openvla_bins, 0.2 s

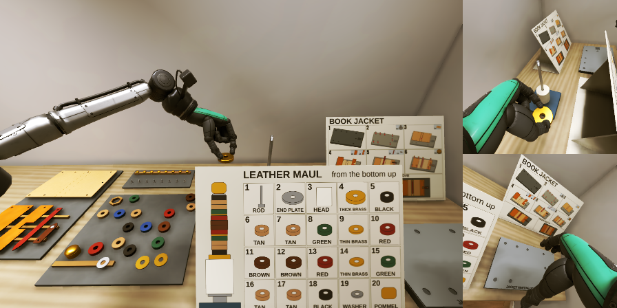R 448 88 269, 1 87 49, 33 -46 82, 96, tips 15 -12 123, 21 106 124, 4 106 125, -13 107 122, -28 104 102. L -14 -5 476, 31 94 12, -75 32 -57, 15, tips 15 -26 124, 16 -66 125, 7 -45 63, -10 -43 56, -22 -42 51. Base. Camera 465, -1 -87 -49

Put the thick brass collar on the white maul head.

128 128 128 128 128 128 255 128 128 128 128 128 128 128 128 128 128 128 128 128 128 128 150 104 133 129 103 114 0 128 128 128 128 128 128 128 128 128 128 128 128 128 128 128 128 128 128
